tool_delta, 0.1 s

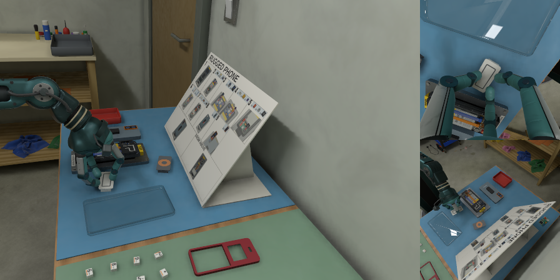R -232 478 607, 12 99 1, -97 12 -21, 26, tips 0 -27 153, 16 9 150, -16 9 150. Base. Camera 498, 5 49 87, 100 -9 0

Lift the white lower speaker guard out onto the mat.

R500500501500500500506t500498498i508505501m492505501
